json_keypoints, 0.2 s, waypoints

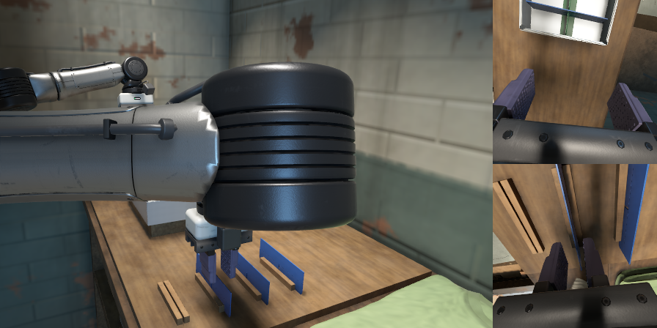R 420 -348 879, 0 0 -100, 89 -45 0, 24. L 700 183 1010, -16 -30 -94, -89 46 0, 94. Camera -10 -694 1203, 80 55 -26, 58 -82 3
{"right": {"points": [419.9, -347.3, 998.9, 400.6, -337.9, 878.8, 439.6, -357.4, 879.0]}, "left": {"points": [719.4, 219.2, 1122.2, 649.5, 208.9, 1009.7, 750.7, 156.5, 1009.3]}}

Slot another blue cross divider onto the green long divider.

{"right": {"points": [422.8, -346.2, 978.9, 414.0, -342.1, 858.9, 432.0, -350.9, 858.9]}, "left": {"points": [719.4, 219.5, 1122.3, 649.6, 209.2, 1009.7, 750.9, 156.9, 1009.4]}}
